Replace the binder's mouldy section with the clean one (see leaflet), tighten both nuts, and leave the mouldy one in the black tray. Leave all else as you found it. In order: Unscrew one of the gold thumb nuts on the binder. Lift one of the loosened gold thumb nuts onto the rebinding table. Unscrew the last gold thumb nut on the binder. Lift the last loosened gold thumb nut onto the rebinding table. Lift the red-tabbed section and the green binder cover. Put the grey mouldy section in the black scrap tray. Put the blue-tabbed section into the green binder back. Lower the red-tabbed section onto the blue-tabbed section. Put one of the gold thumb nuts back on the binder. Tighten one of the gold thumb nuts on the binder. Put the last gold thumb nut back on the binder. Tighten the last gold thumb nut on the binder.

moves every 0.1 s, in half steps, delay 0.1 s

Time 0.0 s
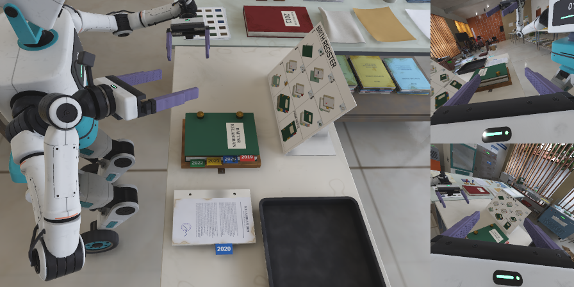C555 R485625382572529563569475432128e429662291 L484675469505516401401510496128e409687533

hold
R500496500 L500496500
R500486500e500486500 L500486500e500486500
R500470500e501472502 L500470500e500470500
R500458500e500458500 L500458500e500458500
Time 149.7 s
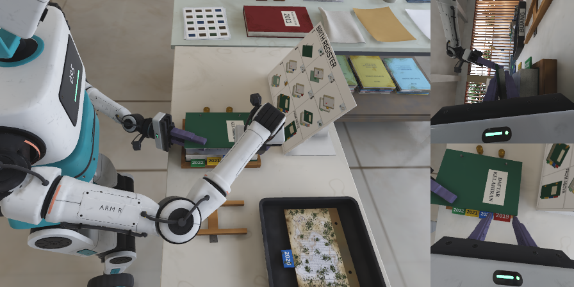C555 R537694380498595531600500505060e489643304 L502695387593491463501598480016e376688449

R500500500500500500460
R500500500500500500460
R500500500500500500490
R500498500500500500490
R500498500500500500490
hold
R500500500
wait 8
L500500500500500500500
hold
hold
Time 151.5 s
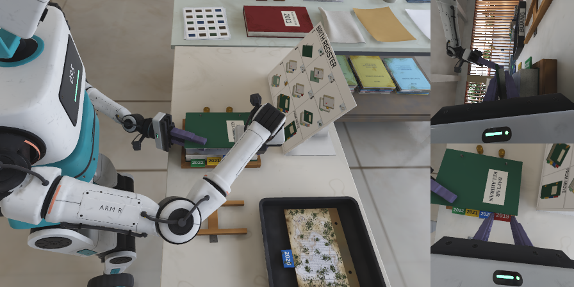C555 R537694380498595531600500505048e489642304 L502695387593492463501598479016e376688449

hold
hold
hold
hold
hold
L500500500500500500514
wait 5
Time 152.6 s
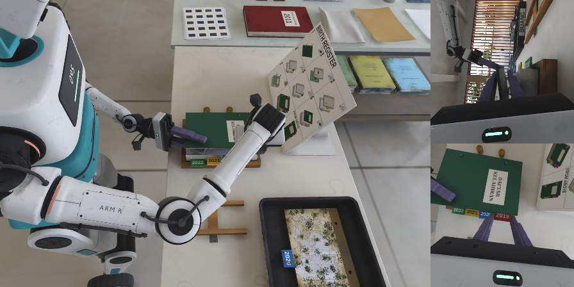C555 R537694380498595531600500505048e489643304 L502695387593492463501598479030e376688449

L498500501
L492498503502500499500
L481496508
L464498513
L450504521
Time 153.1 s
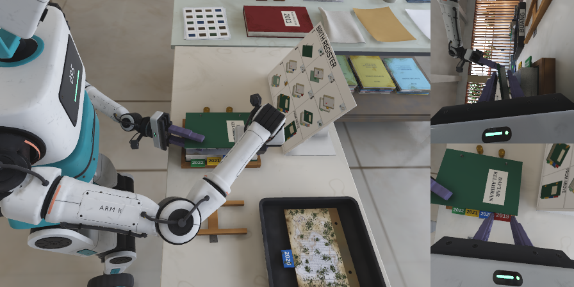C555 R537694380498595531600500505048e489643304 L500694388593491463501598480030e375688450

L443506524
L440506524
L442506523500500497500
L443506522
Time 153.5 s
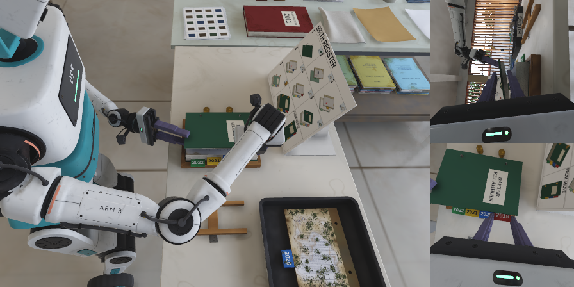C555 R537694380498595531600500505048e489643304 L487696393593492463501598480030e366682458

R499506498504500499500 L463504514
R500512497508502501500
R502520496513500500500
R502524496516500500500
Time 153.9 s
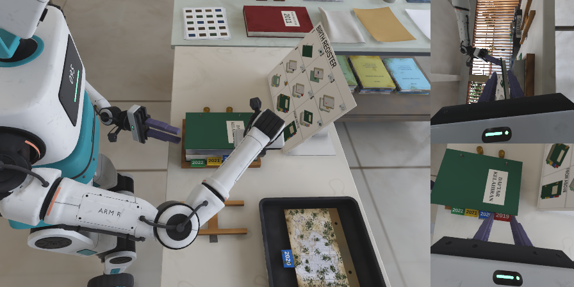C555 R537696380498594535600500505048e488644302 L481697395593491463502598481030e363677464

R500526497516500500500
R500522497513502500500
R499518498511502501500
R499514498510500500500
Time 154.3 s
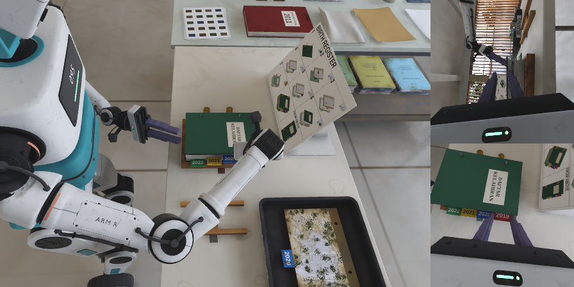C555 R537702379498589546600500505048e485651296 L481697395593491463502598480030e363677464

R500510500507500499500
R500508500504500499512
R500504500503500500500
hold
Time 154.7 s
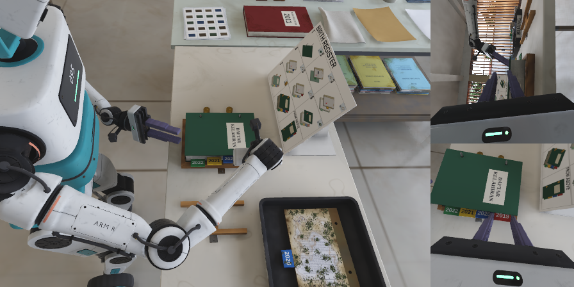C555 R537703379497587550600500505048e484652295 L481697395593491463502598480030e363677464

hold
hold
hold
hold
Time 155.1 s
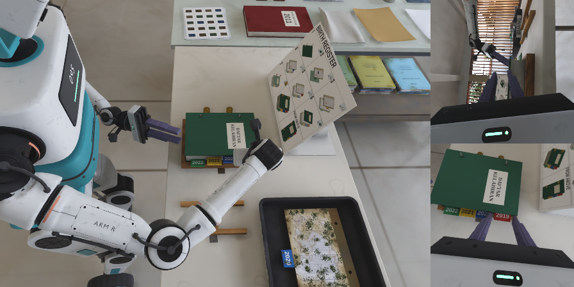C555 R537703379497587550600500505060e484652295 L481697395593491463502598480030e363677464

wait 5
R500502500
hold
hold
hold
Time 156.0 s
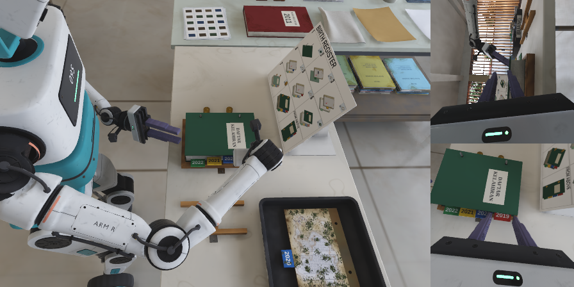C555 R537704379497587550600500505060e483652295 L481697395593491463502598480030e363677464

R500482487 L509484505502500506516
R500464474 L521468511504502512500
R496460462 L535466516508502517500
R487466457 L547468521512502521500
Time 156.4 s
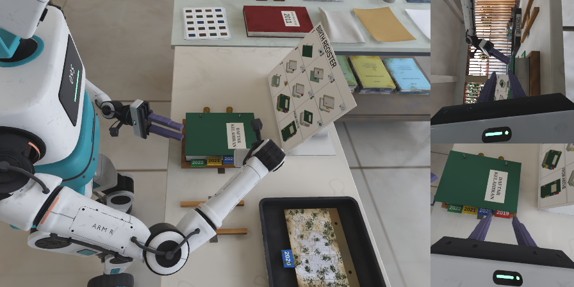C555 R537698374498587550600500505060e483651290 L485692398593499462494599484046e359677459

R482472448 L553470525514504525500e480542358
R480478445 L547474527515504526500e520546370
R480480445 L542484528514502527500
R480480445 L537490524511500524500
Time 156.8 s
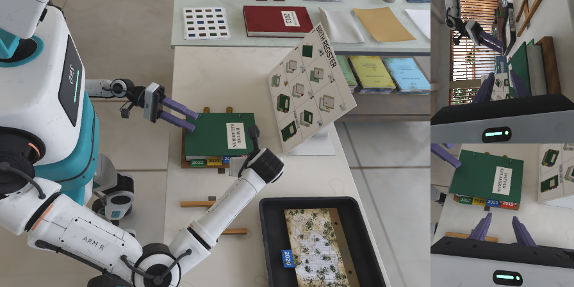C555 R533693364498587550600500505060e481650282 L495686403590518461478597493046e358684438

R478478443 L533492523512502521500
R478478443 L531492524512502521500
R477480444 L531496524513502523500
R479480448 L531500527513502526500e591512533
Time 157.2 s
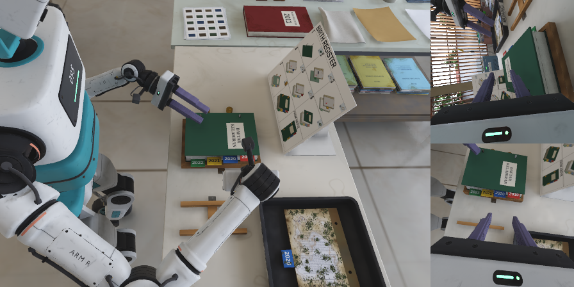C555 R528688352498587550600500505060e476648271 L502684408585536462462592501046e374691433

R488488469 L531504529514502527500e596504545
R495496491 L529506531514502527500e598498540
L527510532515502529500
L527512535515502529500
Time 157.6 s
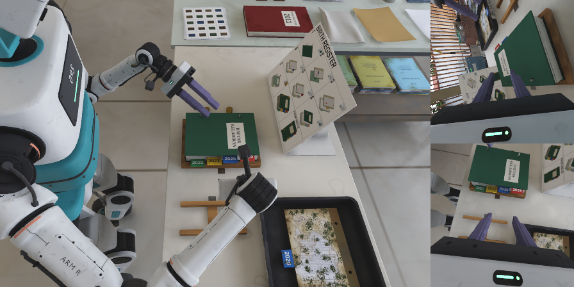C555 R526686346498587550600500505060e473647265 L509685415574558466442581512046e400692443

L526514536516504530500
L524518537517504532500e589464549
L524520537517504532500e583452564
L522522541519502534500e577442569
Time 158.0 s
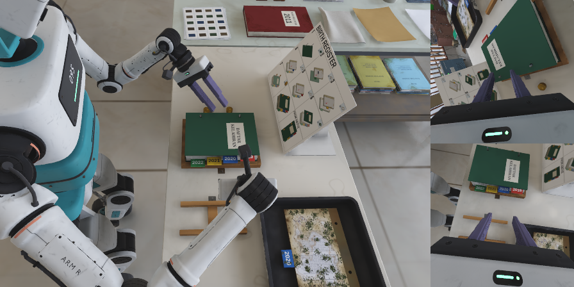C555 R526686346497587550600500505060e473647265 L514688422559575472427565522046e415687450

L519522541517502532500e570440557
L518520536515502529500e560442542
L516518533514504527500e555446531
L514518535514504527500e553446525
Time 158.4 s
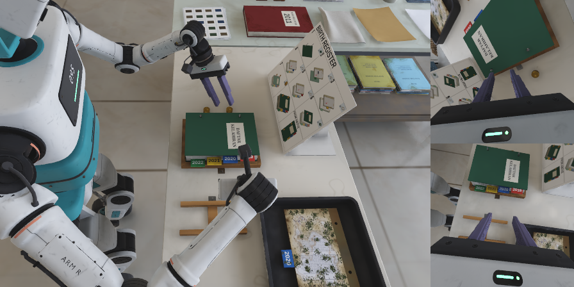C555 R526686346497587550600500505060e473647265 L518693430539590481415543530046e431674462

L514518535514502527500e550444519
L516516533514502527500e550444512
L516518536515502526500e551444503
L516520533515502526500e548444496
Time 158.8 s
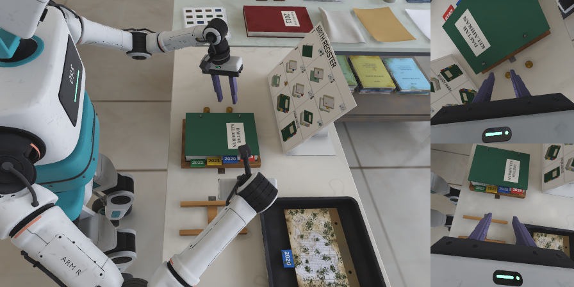C555 R526686346497587550600500505060e473647265 L522697438519598490409521535046e442662466

L513520530513502523500e542448492
L510522525509502518500e533460490
L508526517507500512500e520478490
L506528511505500506500e510494490
